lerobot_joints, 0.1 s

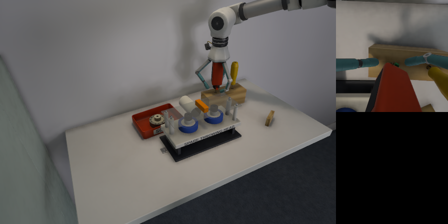R joints 14 93 -34 77 -85 70 -31, 381 -661 85, 0 -3 -100, -96 -29 1, 57, tips 0 -35 181, 30 17 182, -30 17 182. Torso joints 439. Base. Camera 260 207 586, 31 -75 -58, -94 -35 -4
{"j1.pos": 13.8, "j2.pos": 93.0, "j3.pos": -34.0, "j4.pos": 77.2, "j5.pos": -84.7, "j6.pos": 70.2, "j7.pos": -31.4, "grip.pos": 32, "thumb_x.pos": 0.0, "thumb_y.pos": -35.1, "thumb_z.pos": 181.2, "index_x.pos": 29.7, "index_y.pos": 17.2, "index_z.pos": 181.6, "middle_x.pos": -30.0, "middle_y.pos": 17.3, "middle_z.pos": 181.7, "t1.pos": 439.1, "forward.pos": 0.0, "left.pos": 0.0, "turn_left.pos": 0.0}

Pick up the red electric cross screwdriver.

{"j1.pos": 14.0, "j2.pos": 92.6, "j3.pos": -33.8, "j4.pos": 76.4, "j5.pos": -84.6, "j6.pos": 71.0, "j7.pos": -32.1, "grip.pos": 28, "thumb_x.pos": 0.0, "thumb_y.pos": -30.1, "thumb_z.pos": 168.1, "index_x.pos": 26.7, "index_y.pos": 15.2, "index_z.pos": 168.6, "middle_x.pos": -27.0, "middle_y.pos": 15.3, "middle_z.pos": 168.7, "t1.pos": 439.1, "forward.pos": 0.0, "left.pos": -0.1, "turn_left.pos": 0.0}
